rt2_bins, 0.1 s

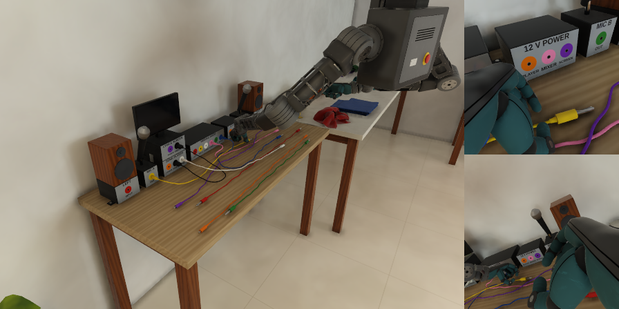R 345 -98 248, 8 89 -44, 99 -2 15, 9, tips 18 30 106, 18 64 108, 7 43 75, -10 40 66. L 584 265 17, 3 -47 -88, -100 -7 0, 8, tips 17 -30 107, 18 -64 108, 6 -43 74, -10 -40 66. Base. Camera -558 1273 726, 69 -56 -46, -64 -77 -1

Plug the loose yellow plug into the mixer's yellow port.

0 128 128 128 128 128 128 231 128 128 128 128 128 128 128 128 128 128 128 128 128 125 123 128 128 128 249 128 128 128 128 128 128 128 128 128 128 128 128 128 128 128
